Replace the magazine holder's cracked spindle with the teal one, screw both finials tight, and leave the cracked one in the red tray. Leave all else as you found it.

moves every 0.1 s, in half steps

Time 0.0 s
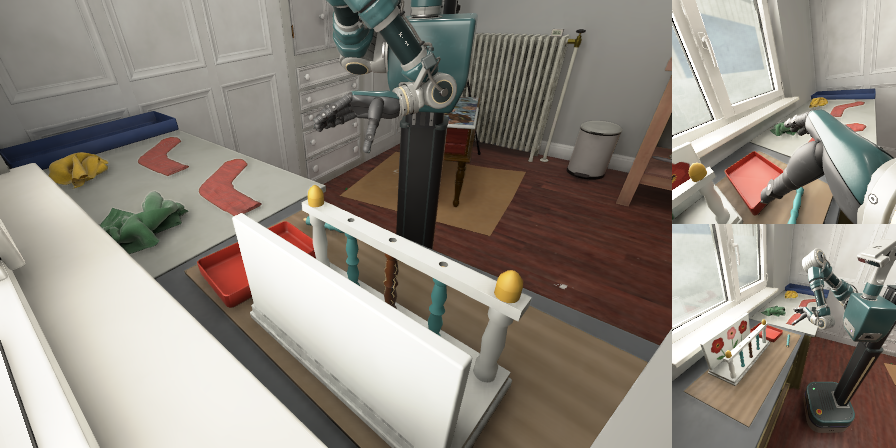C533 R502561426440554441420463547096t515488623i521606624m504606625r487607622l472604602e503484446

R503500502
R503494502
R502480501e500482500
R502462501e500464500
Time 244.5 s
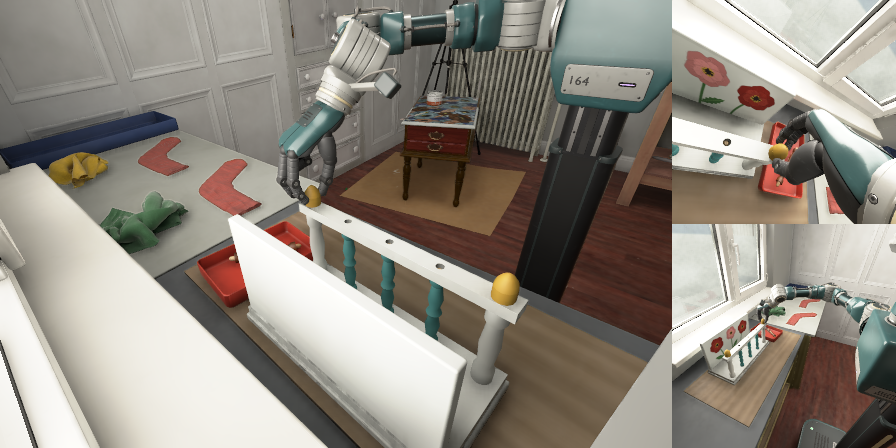C533 R489570379500600501408500462020t515530624i524565625m506563625r490542556l478542551e516523473

R501498498500592500500t501509498i499495499m500496499
R501498498502548501500t500501500i500501500m500501500l500499501
Rt501500500i500502500m500501500
R502498501500500500500t501500500i500503500m500502500
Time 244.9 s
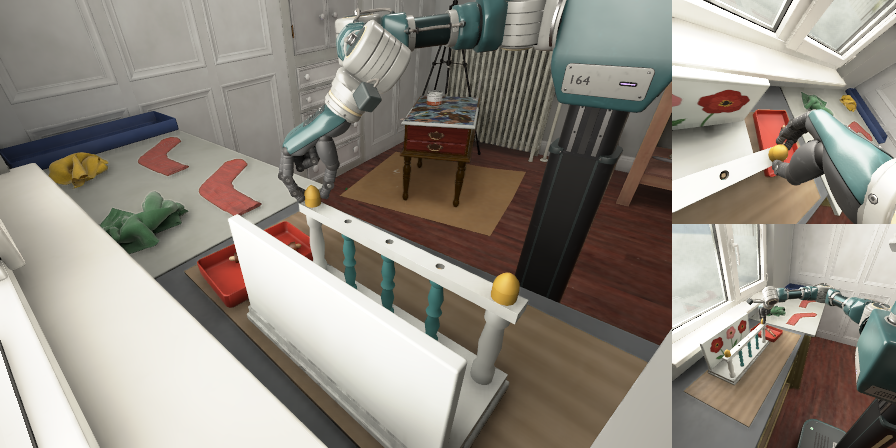C533 R488570379499600501400499502023t514527624i524565625m506565625r490543556l478541551e516523462

Rt501499499i500503500m500502500
Rt501499499m500503500
hold
R503500500500476500500
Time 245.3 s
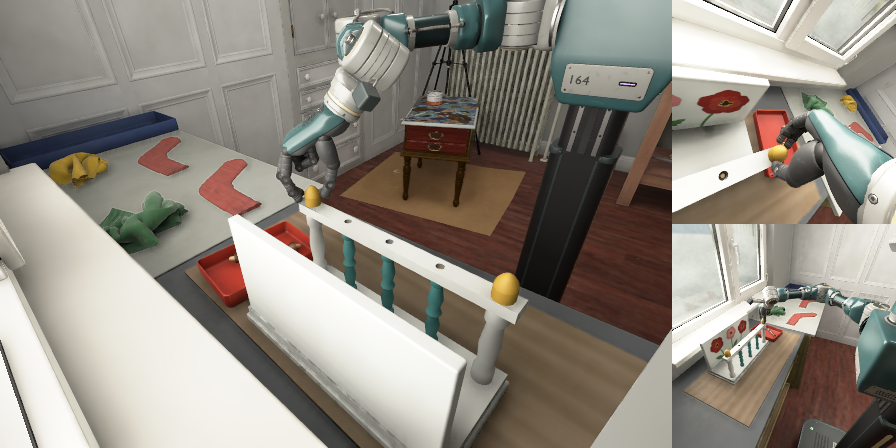C533 R488570379499600501400499502028t514525624i524568625m506567625r490543556l478541552e516523462

R504500501500432500500e503494562
R502498504500400500500
R502498504500388500500
R502498501500392500500r500499502l501500501e510492563
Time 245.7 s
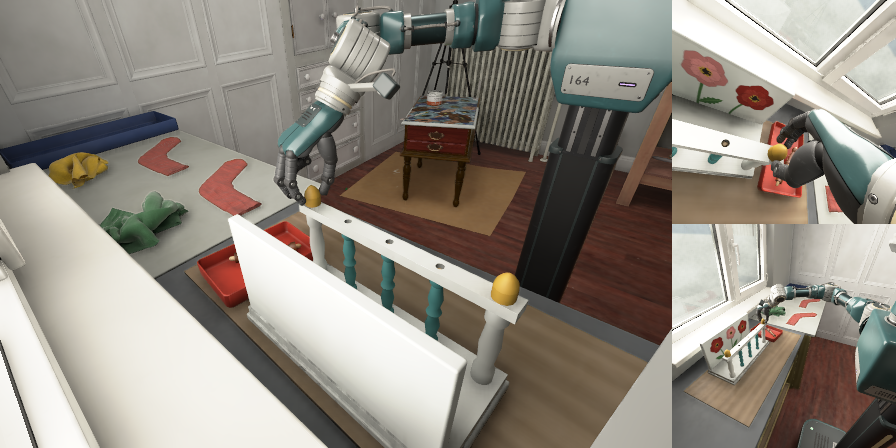C533 R488570379500600501416501445028t515525624i524568625m506568625r490543556l478541552e517522476

R503498500500400500500t500499500m500501500r500500503l501499504
R503496500498408499500t500499501i500501500r500499504l501499503
R503498500498412499500r500497504
R501498498498414499500m500501500r500498506l501498503
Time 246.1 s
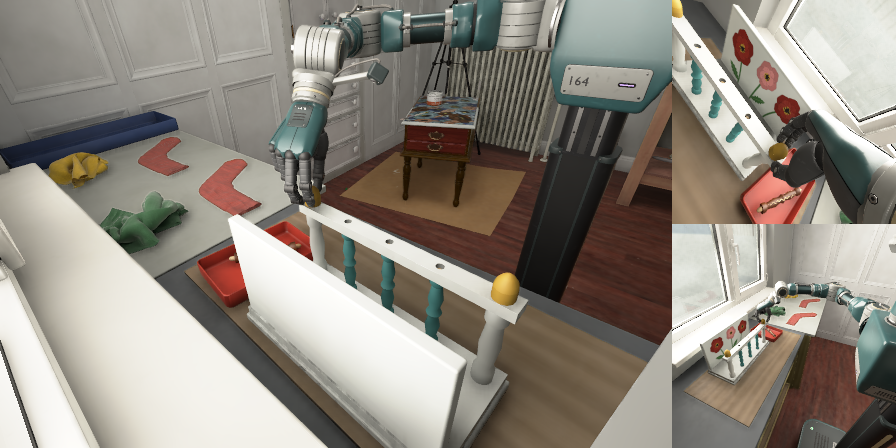C533 R488570380500600502468501405030t515524624i524569625m506569625r490541561l478540555e518522482

R504498498498412499500
R503498500500406500500
R503498500499400502500t500501500r500501502l500501503
R503498500499392502500t500507500i500494500m500494500l500501502
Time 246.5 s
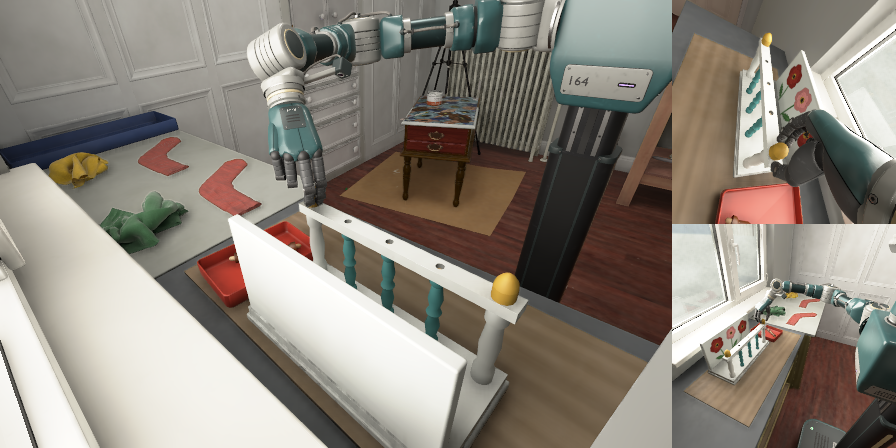C533 R488570379500600501524501403030t515524624i524569625m506569625r490540565l479538558e516525472

R506498499500388500500t500511500i500489500m500489500r500500501
R506498499498418499500t500504499i499499500m500499500r500500499
R504498501500462500500t501507497i499498498m500499498r500500497l500500498
Rt502517493i499497497m500498497
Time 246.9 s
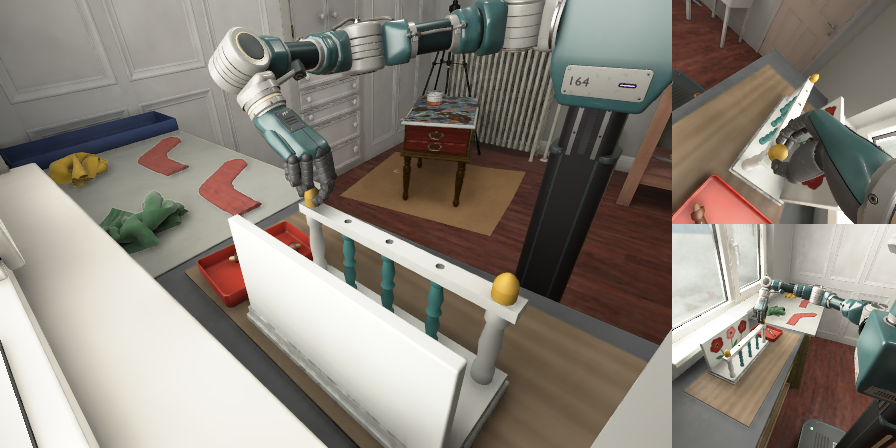C533 R488570379500600500577500436022t515528625i524566626m506565625r490540566l479539559e516526456

R503498502502504501500t501518494i499494498m500495497r500500497l501500497
R504498501502536501500t502517495i499491498m500492498r500500497e500494540
R504498501502580501500r500500497l501501498
R505496504499604502500r500500497l500500498
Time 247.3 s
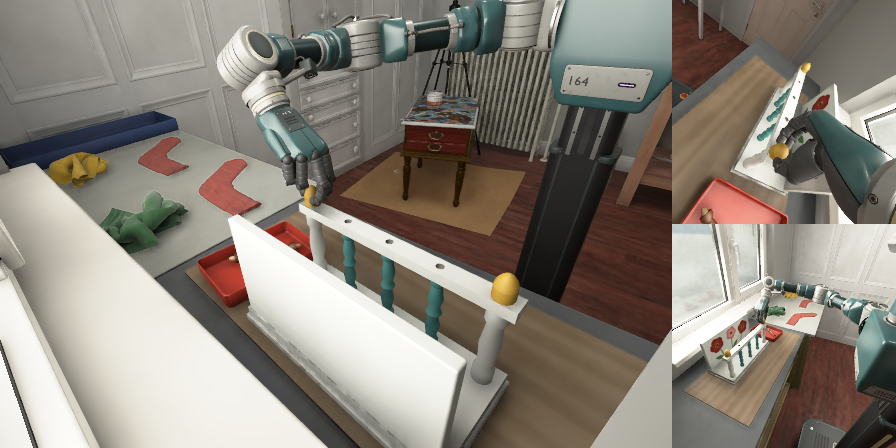C533 R488570379499600501559502419020t515531623i524566625m506565625r490540561l479539556e516525464

R503498502499606502500r500500497l500500498
R504498501500600500500l500500498
R503498500499594502500m500492497r500501497l500501498
R503498500499590502500e506480535
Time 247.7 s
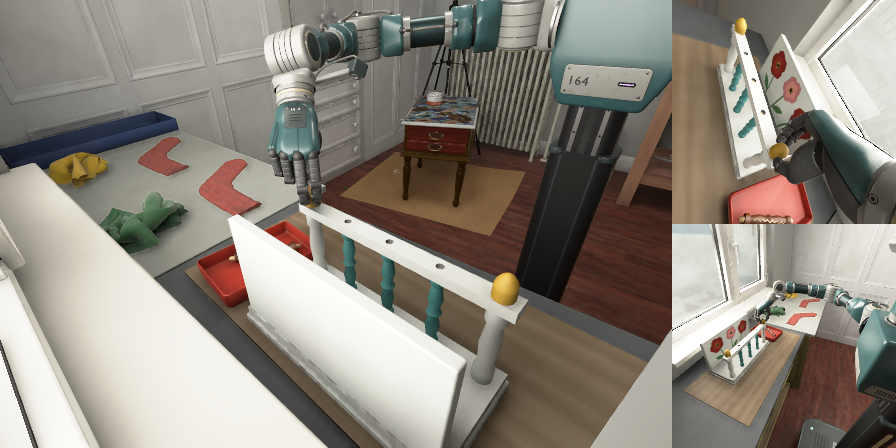C533 R488570379500600502492502400020t515531624i524567625m506565625r490540558l479540553e517524480

R503498500499588502500
R501498498499590502500r499501499l500501499
R501498498499592502500
R501498498499600502500
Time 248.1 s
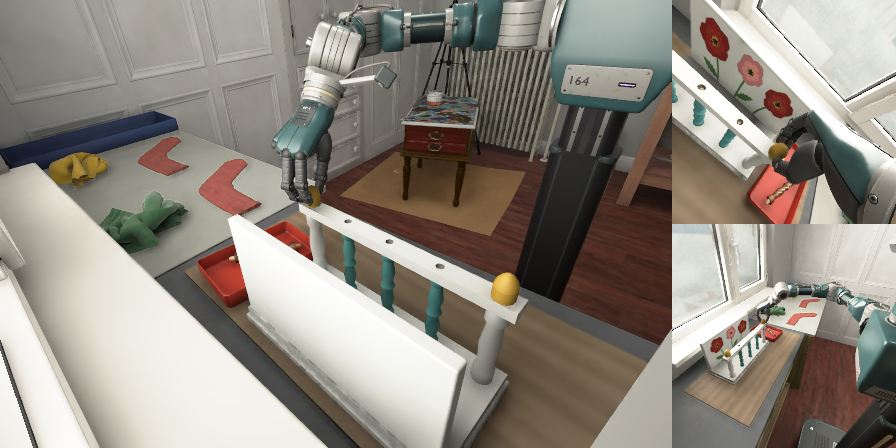C533 R489570380500600501435501424020t516531624i524566625m506565625r490542557l478541552e517521480

R501498498498608499500r500502499l500501499
R500498497500614500500
R500498497499608502500t501513496i499494498m500496498r500501500
R501498498500570503500t500505499i500498500m500499500r500499500l500499500
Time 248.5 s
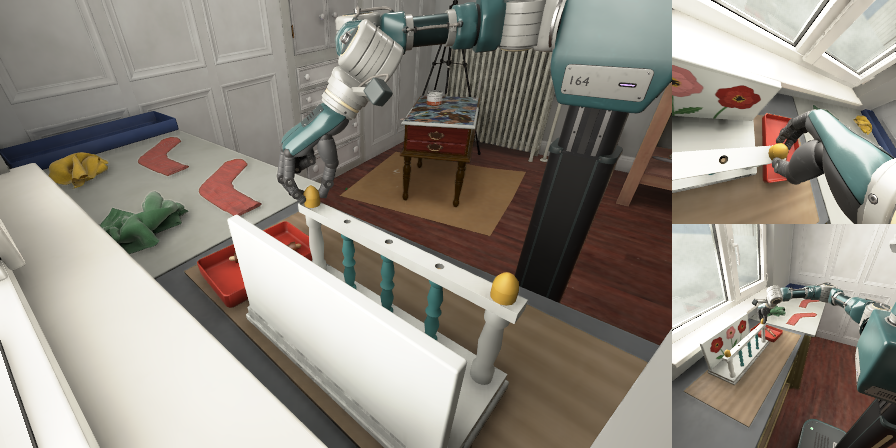C533 R488570379500600500401500490020t515530624i524565625m506564624r490543556l478542551e516523466

Rt501500500i500501500m500501500l500499501
Rt502499500i500502500m500501500r500499500
Rt502499500i500503500m500502500
Rt501499500i500503500m500503500
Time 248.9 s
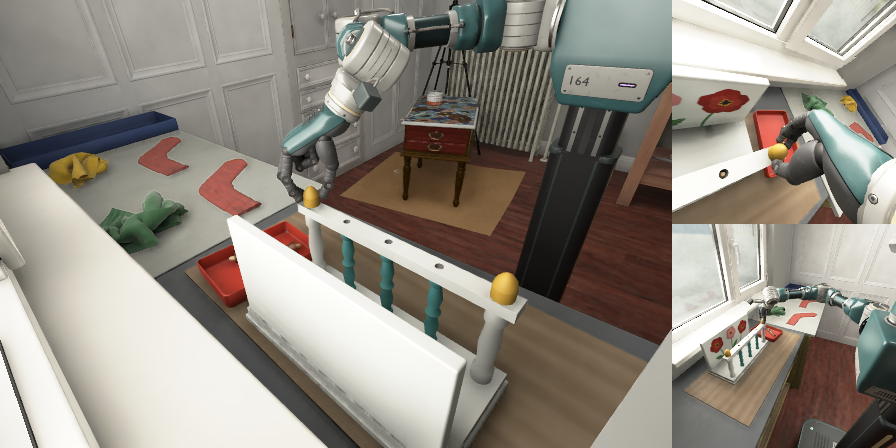C533 R488570379499600501400499502024t515528624i524568625m506566625r490542556l478541552e516523463

Ri500502500m500502500
R503500500501492498500i500499500
R502500501501456498500
R499500502500414500500e505496576
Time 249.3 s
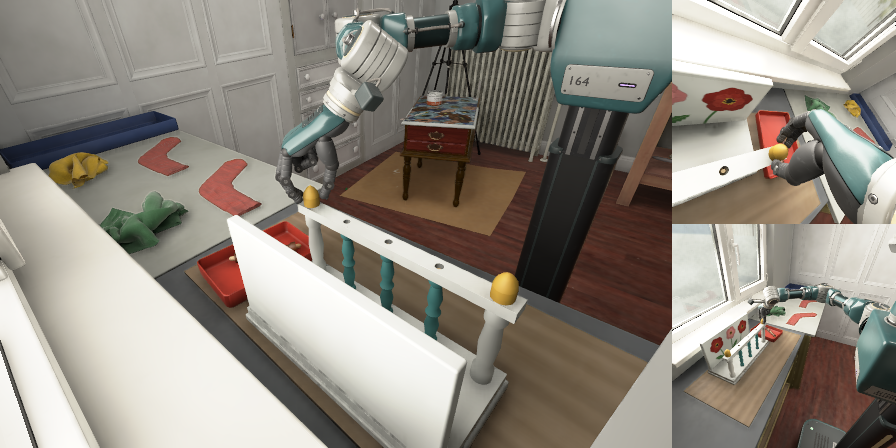C533 R488570379500600501401500490026t515527624i524568625m506568625r490542556l478541552e516523465

R499498504500392500500
R500496503500388500500
R503496500498396499500e511492556
R502498497497406500500t500499500r500499502l501500501
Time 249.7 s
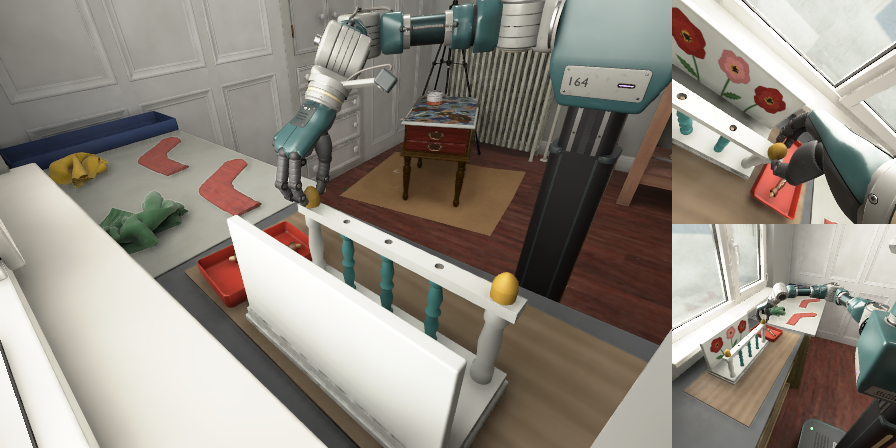C533 R488570380500600502434502425026t516527624i524568625m506568625r490542556l478541552e517522480

R504498498497410500500
R504500501500412500500l501500501
R502498501498412499500t499499500i500501500m500501500r500500502l500500502
R503498500498408499500
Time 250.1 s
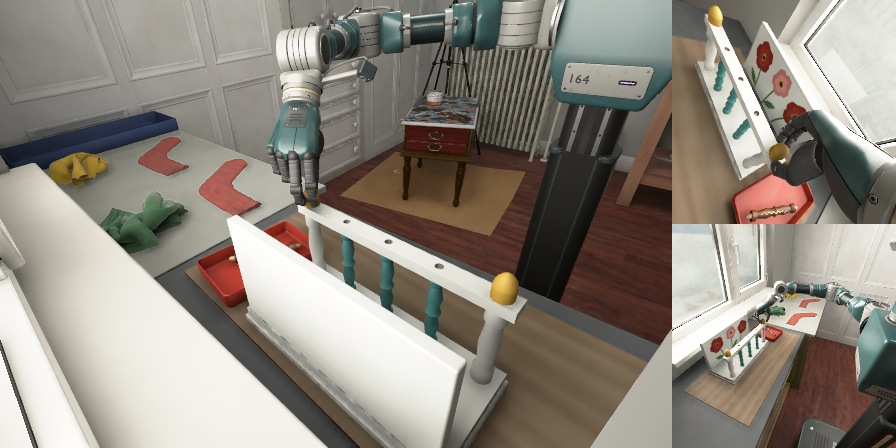C533 R488570379500600501490501400028t516526624i524568625m507568625r490541559l478541553e517523480

R503498500500404500500r500500502
R504498498500398500500t500504500i499497500m500497500r500499507l501498506
R504498498500390500500t500505500i499491500m500491500
R506498499498398499500i500490500m500490500
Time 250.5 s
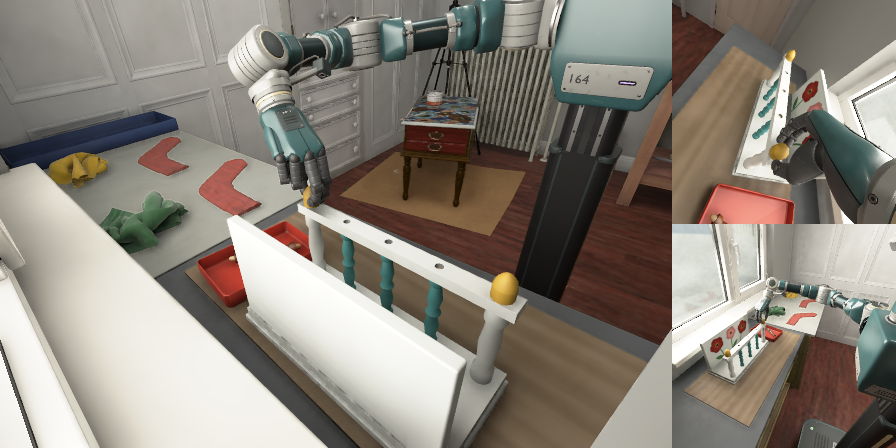C533 R487570379500600501550501413026t515527624i524568625m506567625r490540564l479540557e516526464

R504498501499438502500t500504500i500501500m500502500
R502498504499480502500t500507498i499499499m500500499
R502498507502500501500t501516495i499496498m499497498r500500497l500500498
R503500502502518501500t502520493i499489497m499490496l501500497
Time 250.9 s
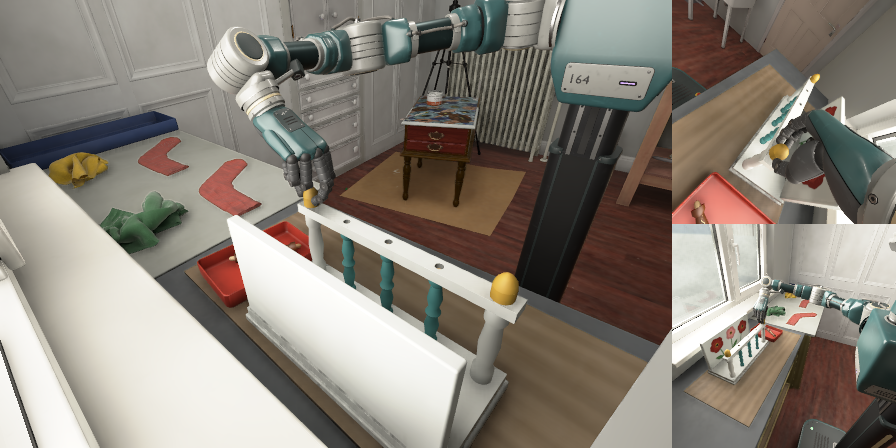C533 R487570379500600500577500437021t515530624i524566626m506566626r490540566l479539559e516526456

R504500501502558501500m500489496r500500497e497502560
R503498502500594500500i498489497m500489496r500500497l501501497
R505498504500606500500r500500497
R503500502499604502500r500500497l500500498e509482584
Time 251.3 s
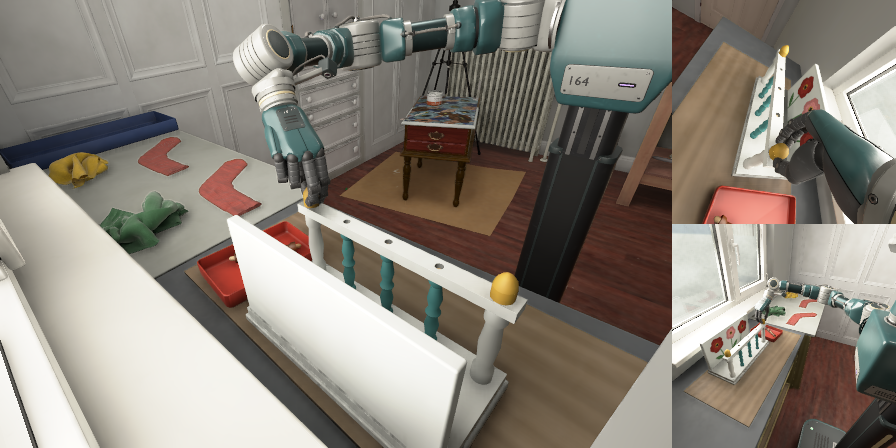C533 R488570379500600501534501406019t514531624i524566626m506565625r490540561l479540555e516526472

R504498501499598502500r500500497l500500498
R503498500499592502500
R503500500499588502500r500501497l500501498
R502498501499588502500
